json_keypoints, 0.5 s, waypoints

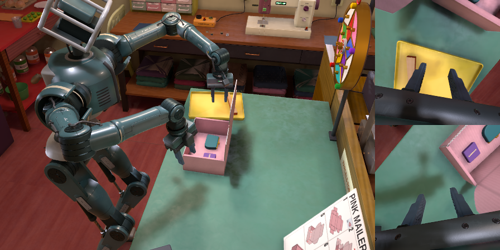R 475 -213 1022, 18 14 -97, 50 84 22, 50. L 535 245 968, 3 1 -100, -98 -18 -3, 45. Base. Camera 658 -1124 1848, -15 78 -60, 98 19 -1
{"right": {"points": [453.3, -230.2, 1138.8, 457.8, -242.8, 1014.5, 492.9, -183.9, 1029.6]}, "left": {"points": [531.6, 243.7, 1087.6, 502.8, 239.3, 966.7, 566.7, 251.1, 968.5]}, "base": [0.0, 0.0, 0.000]}

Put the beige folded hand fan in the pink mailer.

{"right": {"points": [453.5, -230.4, 1138.7, 457.9, -243.0, 1014.4, 493.0, -184.1, 1029.4]}, "left": {"points": [581.1, 368.6, 1059.0, 549.5, 360.5, 939.1, 611.5, 379.7, 939.0]}, "base": [-0.2, -0.2, 0.000]}
